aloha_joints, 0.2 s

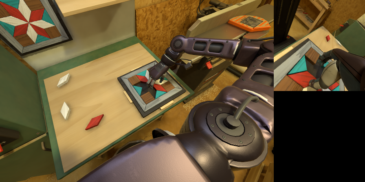R joints 80 88 -96 113 120 -63 -77, 333 -291 72, 0 0 -100, 0 100 0, 48, tips 13 9 105, 20 70 106, 5 69 106, -8 34 52, -18 33 47. Torso joints 559. Base. Head -32 58. Camera 108 -40 525, 45 -28 -85, -53 -85 0
[1.402, 1.539, -1.681, 1.979, 2.097, -1.098, -1.351, 0.60, 0.013, 0.009, 0.105, 0.020, 0.070, 0.106, 0.005, 0.069, 0.106, -0.008, 0.034, 0.052, -0.018, 0.033, 0.047, 0.559, 0.000, 0.000, 0.000, -0.557, 1.013]

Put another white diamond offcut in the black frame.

[1.412, 1.421, -1.677, 2.044, 2.031, -1.030, -1.185, 0.60, 0.013, 0.009, 0.105, 0.020, 0.070, 0.106, 0.005, 0.069, 0.106, -0.008, 0.034, 0.054, -0.018, 0.033, 0.047, 0.559, 0.000, 0.000, 0.000, -0.557, 1.013]
